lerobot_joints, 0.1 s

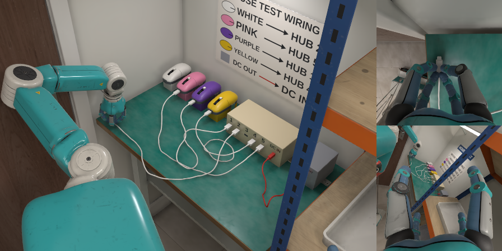R joints 41 64 16 128 125 -62 86, 338 -194 380, 20 97 -15, 97 -21 -9, 126, tips 0 -73 123, 72 0 123, 0 72 123, -72 0 123. L joints 97 134 -119 106 -93 70 56, 183 699 22, -7 19 -98, 40 91 15, 7, tips 0 12 122, 14 0 123, 0 -8 122, -8 0 122. Torso joints 332. Base. Camera 31 -413 1011, 26 68 -68, 93 -37 0
{"right_j1.pos": 41.3, "right_j2.pos": 64.3, "right_j3.pos": 16.0, "right_j4.pos": 127.7, "right_j5.pos": 125.5, "right_j6.pos": -61.7, "right_j7.pos": 86.4, "right_grip.pos": 100, "right_thumb_x.pos": 0.0, "right_thumb_y.pos": -72.6, "right_thumb_z.pos": 123.2, "right_index_x.pos": 72.4, "right_index_y.pos": 0.0, "right_index_z.pos": 123.3, "right_middle_x.pos": 0.0, "right_middle_y.pos": 72.4, "right_middle_z.pos": 123.3, "right_ring_x.pos": -72.4, "right_ring_y.pos": 0.0, "right_ring_z.pos": 123.3, "left_j1.pos": 96.9, "left_j2.pos": 134.3, "left_j3.pos": -119.3, "left_j4.pos": 105.9, "left_j5.pos": -93.3, "left_j6.pos": 69.6, "left_j7.pos": 56.4, "left_grip.pos": 6, "left_thumb_x.pos": 0.0, "left_thumb_y.pos": 12.3, "left_thumb_z.pos": 122.5, "left_index_x.pos": 14.3, "left_index_y.pos": 0.0, "left_index_z.pos": 123.0, "left_middle_x.pos": 0.0, "left_middle_y.pos": -8.4, "left_middle_z.pos": 122.0, "left_ring_x.pos": -8.1, "left_ring_y.pos": 0.0, "left_ring_z.pos": 122.2, "t1.pos": 332.2, "forward.pos": 0.0, "left.pos": 0.0, "turn_left.pos": 0.0}

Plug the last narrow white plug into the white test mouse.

{"right_j1.pos": 41.3, "right_j2.pos": 64.3, "right_j3.pos": 16.1, "right_j4.pos": 127.8, "right_j5.pos": 125.5, "right_j6.pos": -61.7, "right_j7.pos": 86.4, "right_grip.pos": 100, "right_thumb_x.pos": 0.0, "right_thumb_y.pos": -72.5, "right_thumb_z.pos": 123.2, "right_index_x.pos": 72.3, "right_index_y.pos": 0.0, "right_index_z.pos": 123.3, "right_middle_x.pos": 0.0, "right_middle_y.pos": 72.3, "right_middle_z.pos": 123.3, "right_ring_x.pos": -72.3, "right_ring_y.pos": 0.0, "right_ring_z.pos": 123.3, "left_j1.pos": 97.6, "left_j2.pos": 138.6, "left_j3.pos": -113.8, "left_j4.pos": 109.5, "left_j5.pos": -95.9, "left_j6.pos": 73.8, "left_j7.pos": 51.7, "left_grip.pos": 0, "left_thumb_x.pos": 0.0, "left_thumb_y.pos": 1.8, "left_thumb_z.pos": 117.0, "left_index_x.pos": -2.2, "left_index_y.pos": 0.0, "left_index_z.pos": 114.5, "left_middle_x.pos": 0.0, "left_middle_y.pos": 5.6, "left_middle_z.pos": 113.5, "left_ring_x.pos": 6.3, "left_ring_y.pos": 0.0, "left_ring_z.pos": 113.7, "t1.pos": 332.4, "forward.pos": -0.1, "left.pos": 0.0, "turn_left.pos": 0.0}
